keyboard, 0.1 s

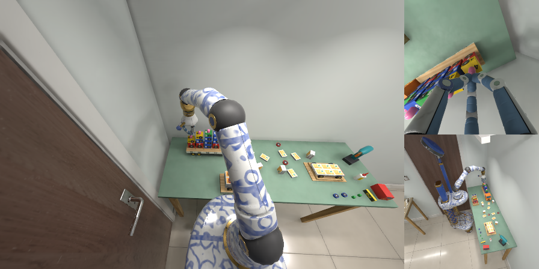R -69 606 549, 0 100 0, -46 0 89, 0, tips 0 -7 147, 6 4 147, -6 4 147. Base. Camera 800, 0 75 66, 100 0 0

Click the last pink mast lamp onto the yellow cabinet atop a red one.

> r18 s2 thumb 0 -1 0 index 0 1 0 middle 0 1 0
